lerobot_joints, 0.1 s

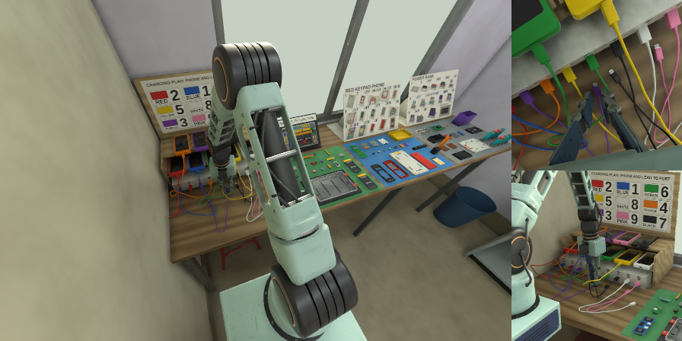R joints -5 42 5 106 -11 28 29, 526 68 33, 8 -2 -100, -21 -98 0, 17. Torso joints 372. Base. Camera -5 110 708, 64 -22 -74, -32 -95 0
{"j1.pos": -4.6, "j2.pos": 42.2, "j3.pos": 5.2, "j4.pos": 106.0, "j5.pos": -10.7, "j6.pos": 28.2, "j7.pos": 29.5, "grip.pos": 12, "t1.pos": 372.4, "forward.pos": 0.0, "left.pos": 0.0, "turn_left.pos": 0.0}

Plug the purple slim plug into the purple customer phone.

{"j1.pos": -4.9, "j2.pos": 42.0, "j3.pos": 4.8, "j4.pos": 106.3, "j5.pos": -10.4, "j6.pos": 28.0, "j7.pos": 30.2, "grip.pos": 12, "t1.pos": 372.4, "forward.pos": 0.0, "left.pos": 0.0, "turn_left.pos": 0.0}
